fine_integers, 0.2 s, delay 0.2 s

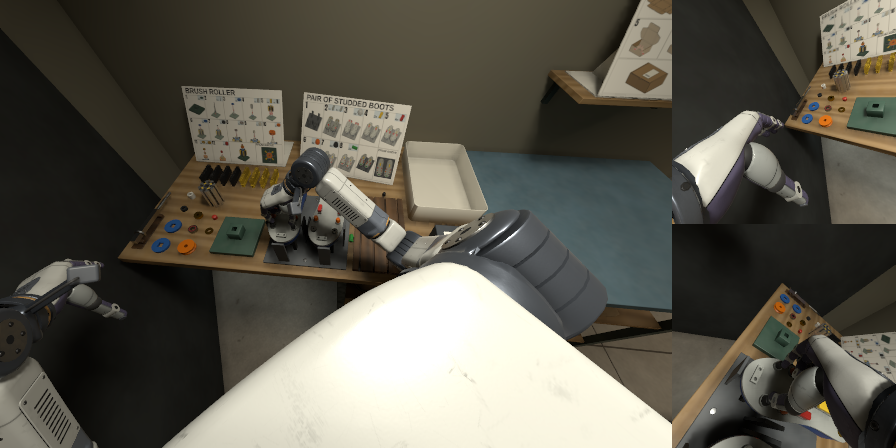R 509 -170 145, 1 0 -100, 72 69 0, 26, tips 15 18 125, 15 75 125, 6 44 74, -10 41 66, -22 39 60. L 494 198 253, 19 -9 -98, -98 -8 -18, 96, tips 15 12 123, 21 -106 124, 4 -106 125, -13 -107 122, -28 -104 102. Base. Head -40 54. Camera 103 -45 671, 45 -37 -81, -64 -77 0
50857,-16999,14528,12364,28803,21,2611,1508,1809,12467,1519,7487,12539,650,4352,7413,-1016,4070,6566,-2166,3871,5982,49405,19842,25337,-22506,20850,-3103,9600,1510,1202,12308,2107,-10567,12423,400,-10621,12530,-1251,-10689,12154,-2811,-10438,10222,0,0,0,-6895,9479

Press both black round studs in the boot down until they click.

50807,-17099,15509,12383,28882,29,2567,1474,1963,12433,1570,7647,12606,647,4385,7353,-1019,4078,6517,-2140,3864,5985,49668,19750,25294,-22516,20860,-3072,9600,1510,1202,12308,2107,-10566,12423,400,-10619,12530,-1251,-10691,12154,-2811,-10437,10222,-4,4,0,-6888,9479
